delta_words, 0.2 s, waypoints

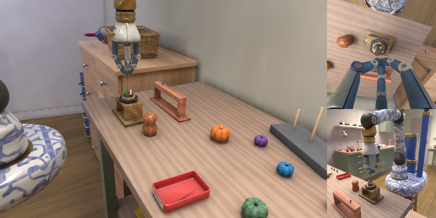R -113 222 758, -1 100 1, -22 -1 97, 1, tips 0 -8 146, 7 4 146, -9 4 147. Base. Camera 391, 1 43 90, 100 -3 0

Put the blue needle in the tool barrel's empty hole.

R down 20 close 1t500503498i494497497m505497497 B500500500
